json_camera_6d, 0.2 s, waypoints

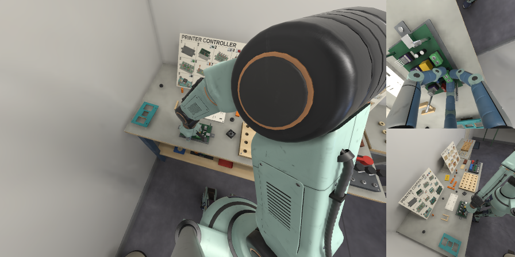R -15 34 688, 0 38 93, -96 26 -10, 13, tips 0 -18 146, 5 3 146, -18 10 146. Base. Camera 669, 0 -45 -89
{"arm": {"position": [-0.015, 0.034, 0.688], "rotation": [0.276, 0.889, -0.365, -0.961, 0.256, -0.103], "gripper": 0.013, "thumb": [0.000, -0.018, 0.146], "index": [0.005, 0.003, 0.146], "middle": [-0.018, 0.010, 0.146]}, "base": [0.000, 0.000, 0.000]}

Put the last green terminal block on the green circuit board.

{"arm": {"position": [-0.015, 0.037, 0.692], "rotation": [0.276, 0.889, -0.365, -0.961, 0.256, -0.103], "gripper": 0.000, "thumb": [-0.001, -0.006, 0.141], "index": [-0.003, -0.002, 0.141], "middle": [-0.004, -0.002, 0.138]}, "base": [0.000, 0.000, 0.000]}
